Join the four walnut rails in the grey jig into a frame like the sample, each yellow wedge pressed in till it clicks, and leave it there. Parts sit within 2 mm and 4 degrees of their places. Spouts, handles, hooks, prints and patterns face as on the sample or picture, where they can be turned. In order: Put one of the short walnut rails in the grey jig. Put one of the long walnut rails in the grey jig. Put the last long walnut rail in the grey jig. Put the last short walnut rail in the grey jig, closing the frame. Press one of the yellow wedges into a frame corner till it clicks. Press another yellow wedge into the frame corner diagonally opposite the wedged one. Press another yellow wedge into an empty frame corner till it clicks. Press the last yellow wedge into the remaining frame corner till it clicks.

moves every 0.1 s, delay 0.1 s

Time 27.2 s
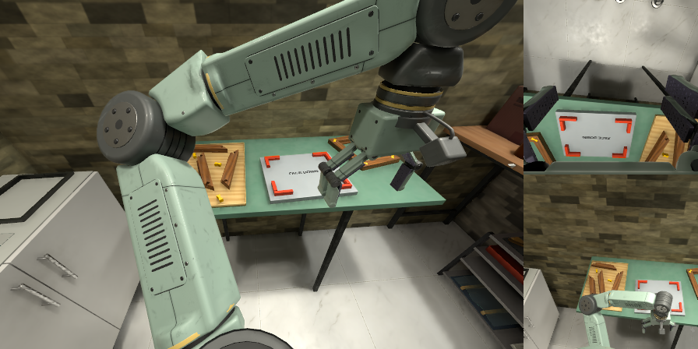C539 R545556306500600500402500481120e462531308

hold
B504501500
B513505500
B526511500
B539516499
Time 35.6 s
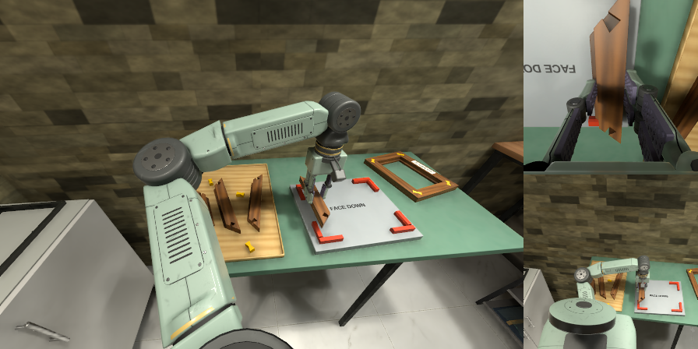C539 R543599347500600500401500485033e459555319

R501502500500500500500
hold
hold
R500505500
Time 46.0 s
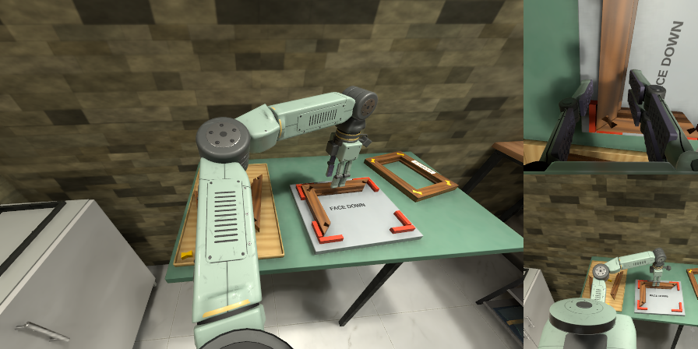C539 R556599370500600500532500405045e476546322

R435499490499461500500e444498478
R436500490499462500500e447503477
R436501490500461501500e449506474
R436501491499461501500
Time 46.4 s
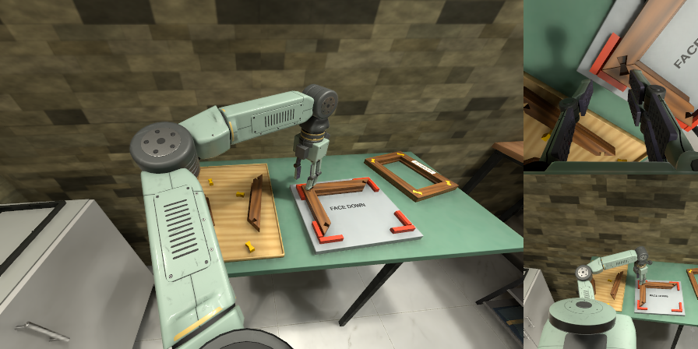C539 R529599365501600501577500436045e453547313

R437503491499462500500
R441505491500465500500
R452511493500472500500
R464515495499480500500
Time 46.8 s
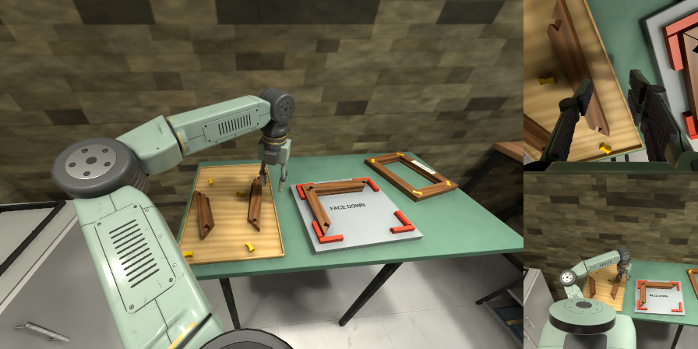C539 R505600361500600501599500483045e437546299

R479516497499490501500
R491513499500496501500
R498508500
hold
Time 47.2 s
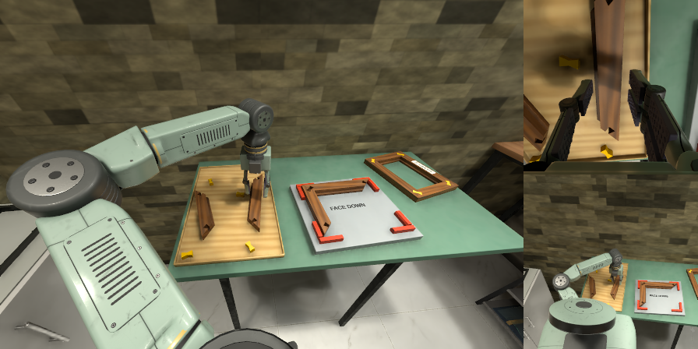C539 R497606360500600500600500497045e434547296

hold
hold
R500506500
R500512500
R500513500
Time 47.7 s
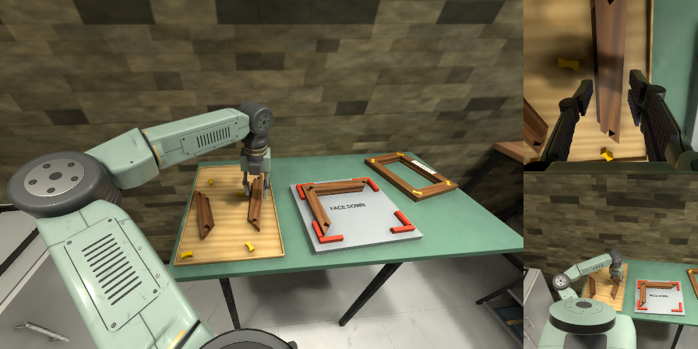C539 R497607360500600500600500497045e434548296

R500510500500500500479
R500506499
R500503500
hold
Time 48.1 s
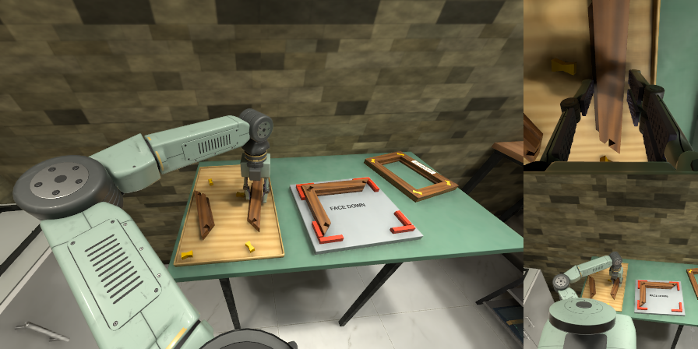C539 R497612360500600500600500497040e433550296

R500500500
hold
hold
hold
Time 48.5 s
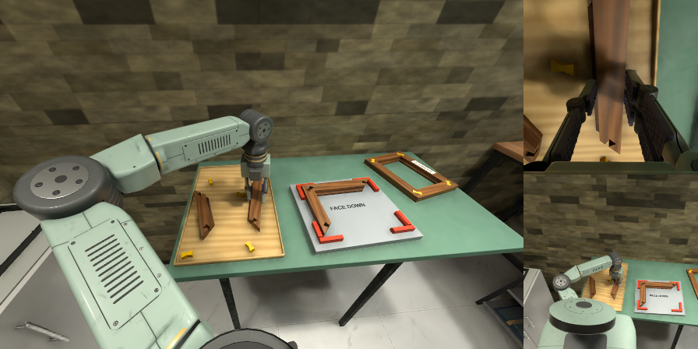C539 R497612360500600500600500497033e433550296

hold
R500490500
R502478499
R512465495500503500500e507488502
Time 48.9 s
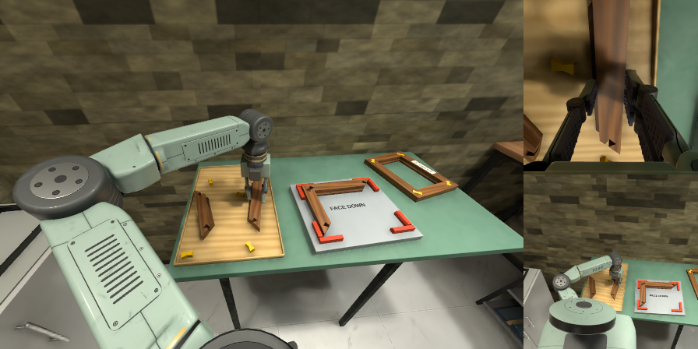C539 R497609360500600500600500497033e434548296

R526461490500507500500e510497510
R542470484500517500500e516503519
R555483479499527500500
R559495476499533500500
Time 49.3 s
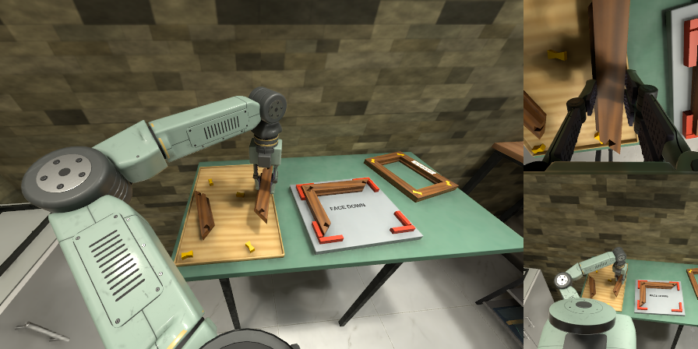C539 R507597356500600501599500485033e437547300

R562499475500535500500
R561500475500535500500
R561500476500535499500
R560500476499535499500
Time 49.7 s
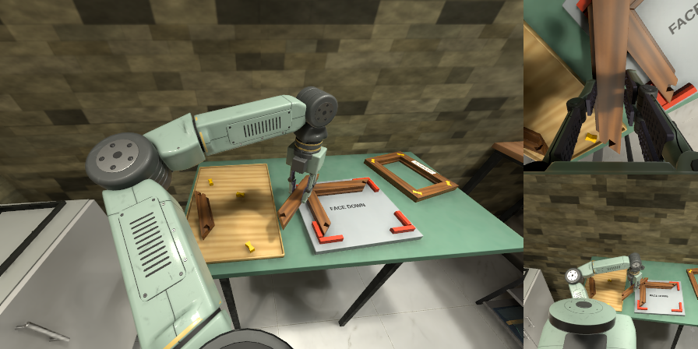C539 R535595345499600500576501435033e455547314

R560500476499534499500
R560501476500534500500
R556502477500532500500
R547505481500525499500
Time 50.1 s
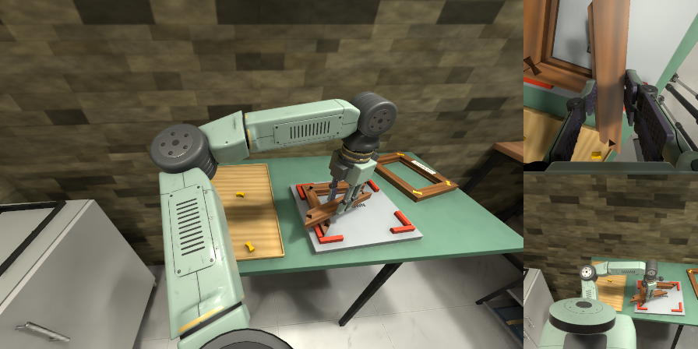C539 R560596335499600500536500407033e475548323

R536508486500516499500
R523510491500508499500
R512509495500503499500
R504506499
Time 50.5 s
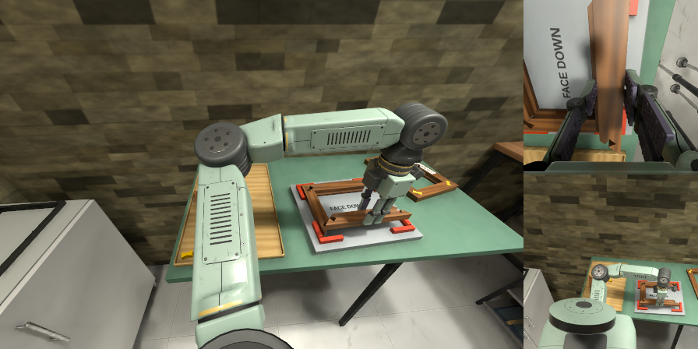C539 R573599330499600500516500401033e484550326

hold
hold
R500499500
R500500500
R500505500
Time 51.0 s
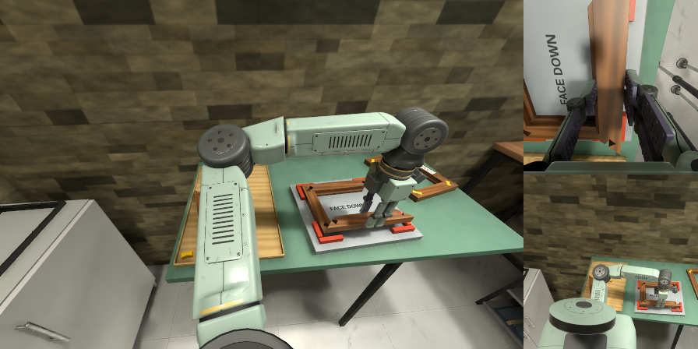C539 R574600330500600500515500401033e485551326

R500510500
R500513501
R499513502
R499513502
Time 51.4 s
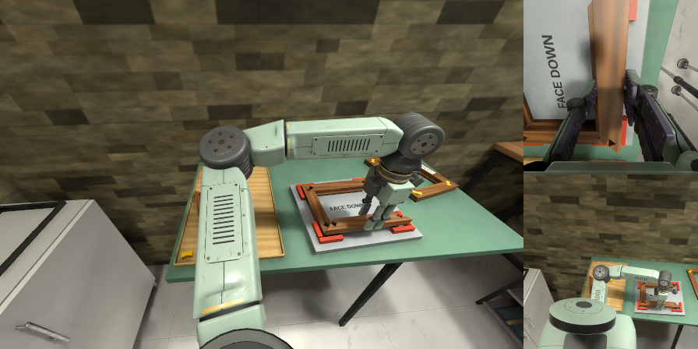C539 R574604330500600500515500401033e484553327

R500511501
R500507500
hold
hold
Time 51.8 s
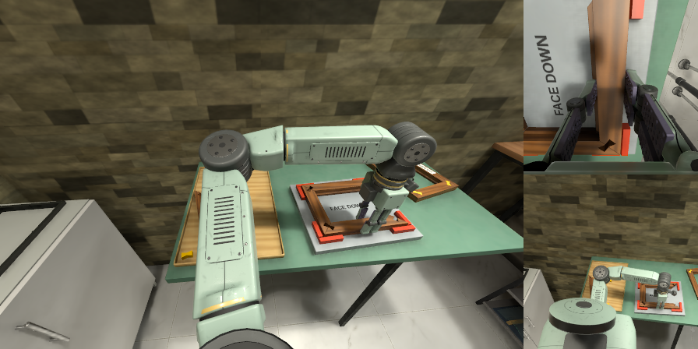C539 R574608331500600500515500401033e484554327

R500501500500500500512
R500500500
hold
hold
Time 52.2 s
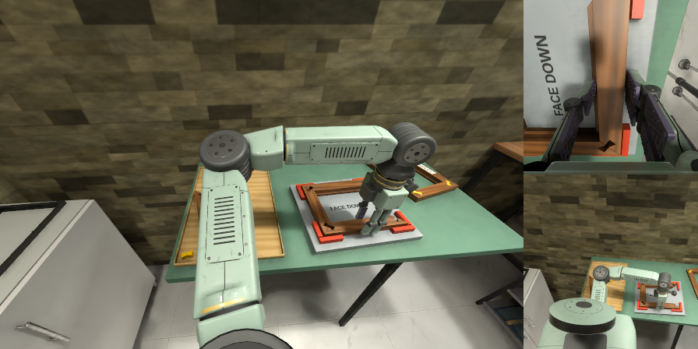C539 R574608331500600500515500401045e484554327

hold
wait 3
R498489500
R493480501
R474477504500504500500e477496494
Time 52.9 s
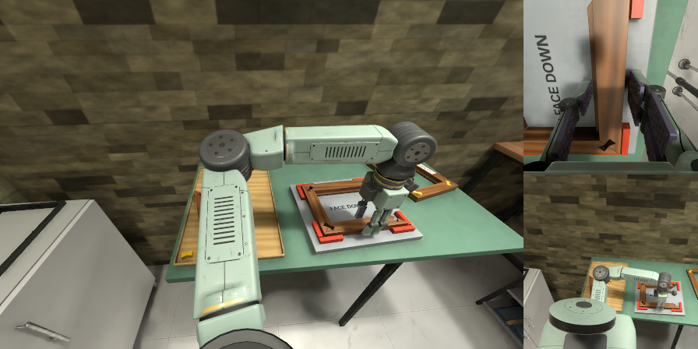C539 R573605330500600500515500401045e483552326

R453482507500510500500
R438490509500517500500
R434496509500521501500
R432499510500524501500e440502472
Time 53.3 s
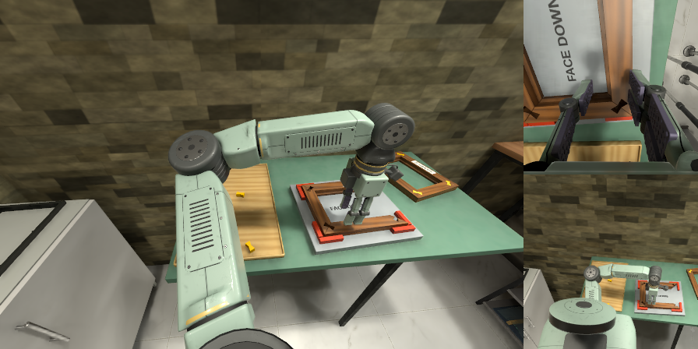C539 R554599333501600500498500400045e462555321

R433500510499524501500e442500467
R432500510500525501500e445496461
R432501509499525501500e449502460
R432500510500525501500e455499457
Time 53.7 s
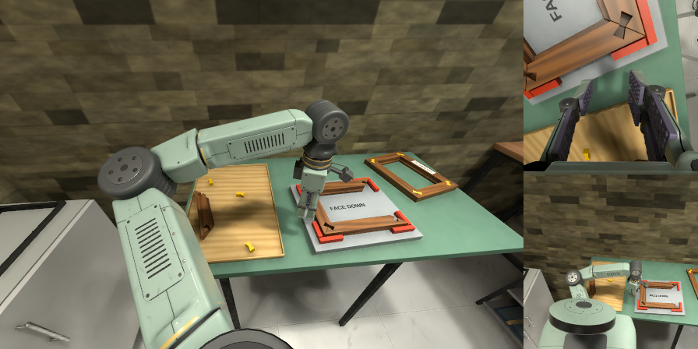C539 R529599337501600500468501405045e445555310

R432500510500524501500e460502457
R434500509500524501500e466498456
R432501510499525501500e470501457
R431500510499525501500e475497457
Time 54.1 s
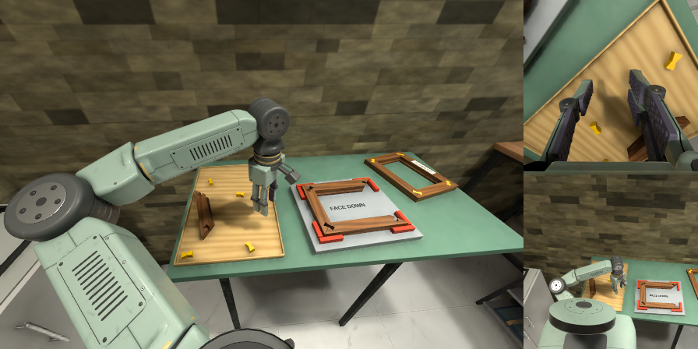C539 R501599340501600500438501422045e427555291

R433500510500524501500e479503463
R435502510500523501500e484499466
R439506509500522501500e487501470
R448511507500517501500e490506478
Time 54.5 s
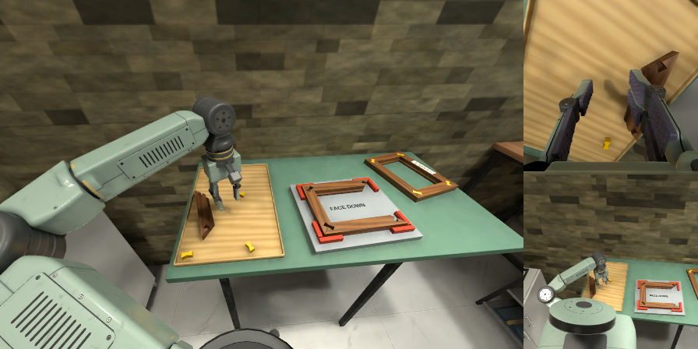C539 R470599345500600500413500451045e417556272

R461515506500511500500e492512486
R477516504e495511493
R489514502500502501500
R497508501
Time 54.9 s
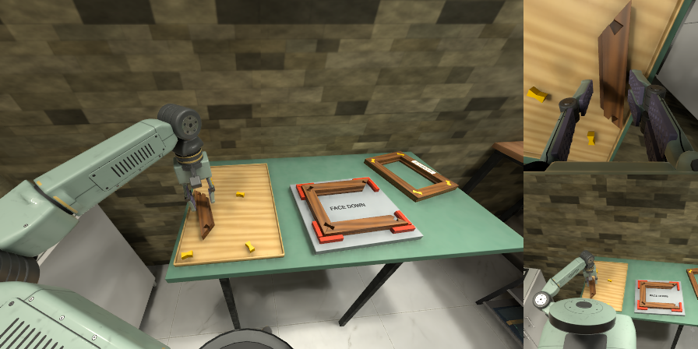C539 R455605347501600500407501463045e414560268

hold
hold
hold
R501506500
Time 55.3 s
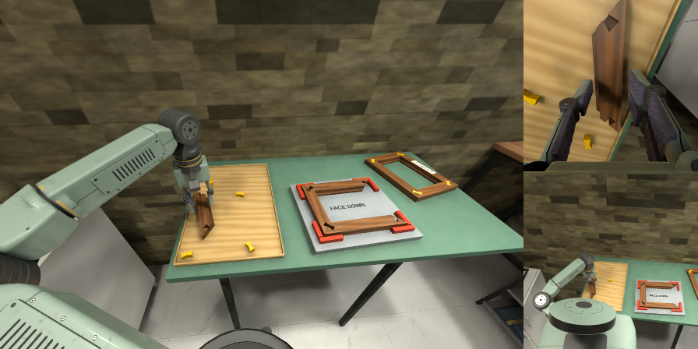C539 R455606347500600500407500464045e414560268

R501512500
R500514500
R500511500501500500479
R500506500
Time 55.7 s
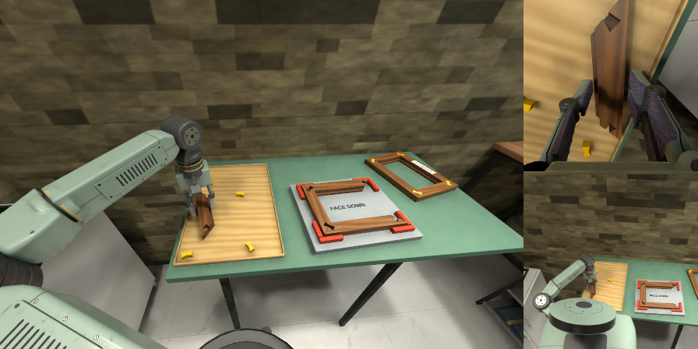C539 R455611347500600500407500464044e414563268

R500502500500500500500
hold
hold
R500490500
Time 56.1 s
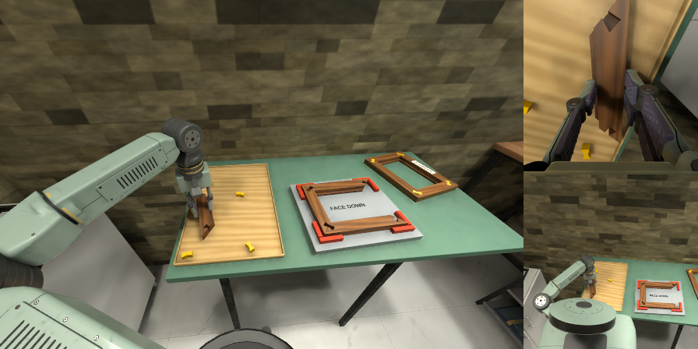C539 R455612347500600500407500464033e414563268

R502479500
R513465501500498500500
R527461502500495500500
R544469503500485500500
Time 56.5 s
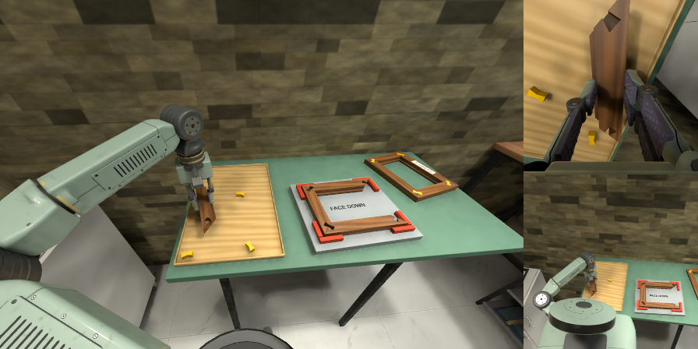C539 R460599347500600500408500461033e416556271

R557484503500474500500
R563494503500465500500
R561499503500462499500
R562500503501459499500e525486532
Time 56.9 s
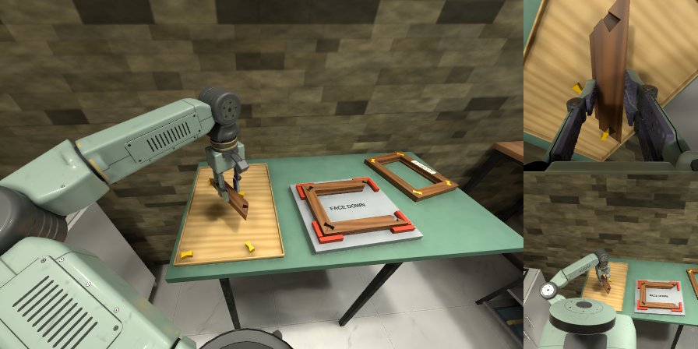C539 R485595349499600500434499425033e425546282

R561500503501459499500e526495536
R562500504500459499500e529501540
R562500504500459499500e532504541
R561501503501459499500e536501538
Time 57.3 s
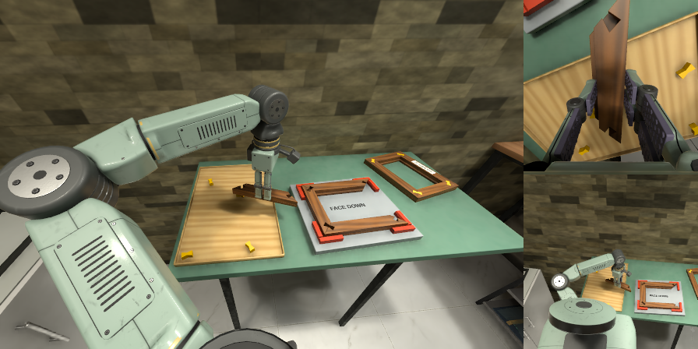C539 R510595350500600499487499401033e438545299

R561500503501459499500e538501535
R560499503501459499500e543499533
R561500504500459500500e546502532
R560500504500460500500e548502529
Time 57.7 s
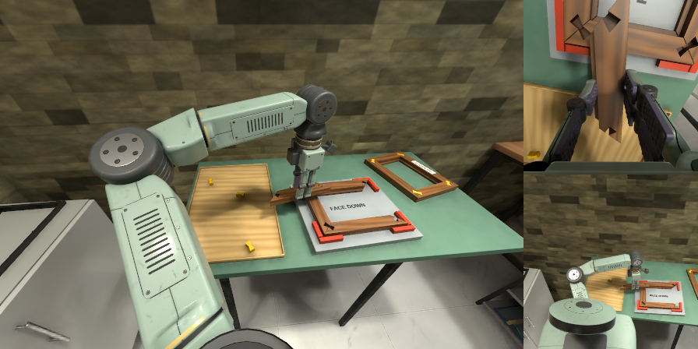C539 R536595352499600500544500410033e456545313

R561500503501459499500e550497523
R562500503501458499500e552500521
R562500504501459500500e555504519
R561500504501460500500
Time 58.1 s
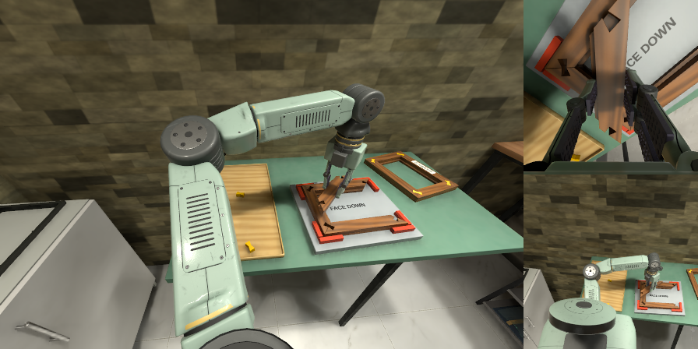C539 R558595353500600499582500443033e472544321

R561500504501460499500
R559500503501462499500
R557501503501465499500
R551505503501474499500
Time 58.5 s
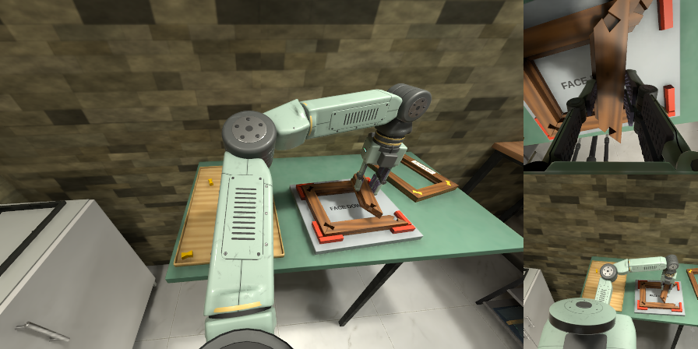C539 R583595354499600499600501495033e496544325

R539508504501485499500
R524510503
R512510502501498500500
R503506502501499500500
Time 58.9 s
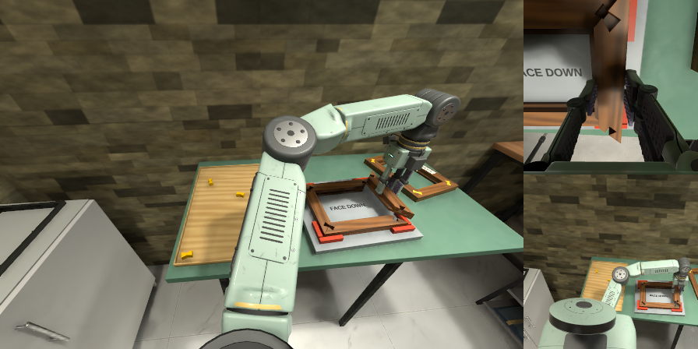C539 R598599355500600500599500515033e513546324

R500502501
hold
hold
R500505500
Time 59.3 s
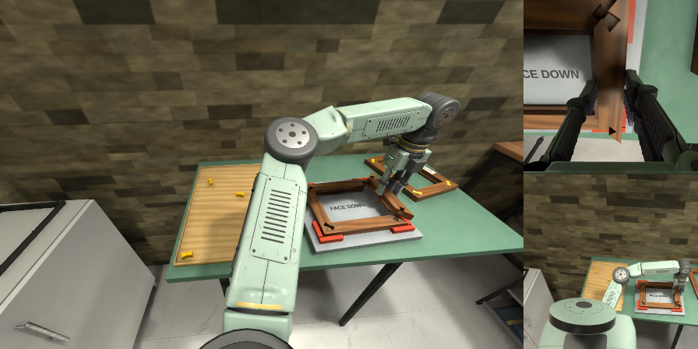C539 R598600355500600500599500515033e514546324

R500510500
R498514500
R498513500
R498513499
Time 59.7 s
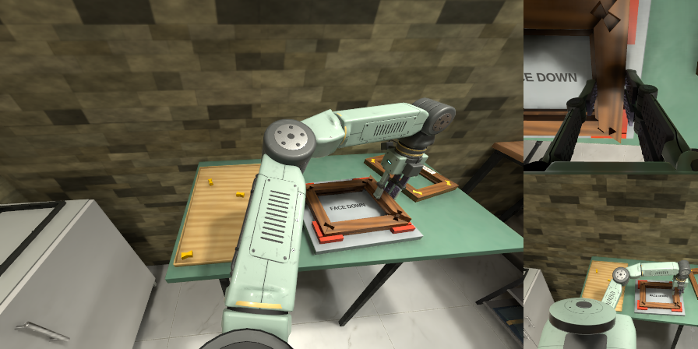C539 R598604355500600500599500515033e513548325

R499511500
hold
R500502500
hold
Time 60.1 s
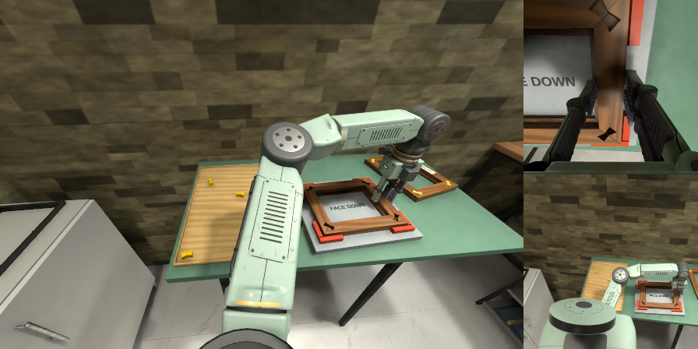C539 R598608355500600500599500515033e513550326

hold
R500501500499500500512
R500500500
hold
hold
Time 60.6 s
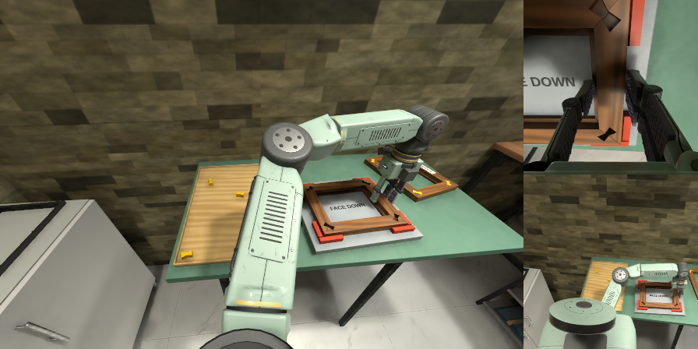C539 R598608355500600499599500515045e513550326

hold
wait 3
R499490499500500500482
R495481498
R478477492501499500500
